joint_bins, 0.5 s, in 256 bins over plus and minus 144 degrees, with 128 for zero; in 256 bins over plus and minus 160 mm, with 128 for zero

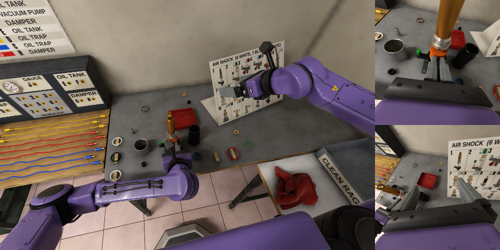R joints 86 89 105 131 65 57 7, 517 -266 288, 71 34 -62, 43 -90 0, 94. L joints 50 17 90 118 -53 124 44, 443 -36 92, 87 -2 -50, -2 -100 0, 9. Torso joints 763. Base. Camera 123 -16 651, 59 -13 -80, -22 -98 0

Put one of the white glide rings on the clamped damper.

128 128 128 128 128 128 128 255 129 128 127 130 126 131 127 25 128 128 128 128
